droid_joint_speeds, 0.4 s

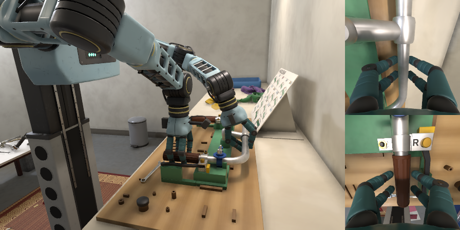R joints 88 22 -118 102 -98 63 -6, 394 -65 66, -1 0 -100, -3 -100 0, 35, tips 18 -26 131, 19 26 131, -19 26 131, -19 -26 131. L joints 67 21 -90 76 -130 65 63, 581 64 67, 38 -1 -93, 93 -1 38, 15, tips 18 16 130, 19 -15 130, -19 -14 130, -19 16 130. Torso joints 748. Base. Camera 565 -635 364, -30 92 -26, 95 30 -6

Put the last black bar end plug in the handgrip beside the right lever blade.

[0.15, 0.07, 0.09, 0.14, 0.12, 0.13, 0.00, 0.68, 0.000, 0.000, 0.000, 0.000, 0.000, 0.000, 0.000, 0.000, 0.000, 0.000, 0.000, 0.000, 0.00, 0.00, 0.00, 0.00, 0.00, 0.00, 0.00, 1.00, 0.000, 0.000, 0.000, 0.000, 0.000, 0.000, 0.000, 0.000, 0.000, 0.000, 0.000, 0.000, 0.000, 0.000, 0.000, 0.000]
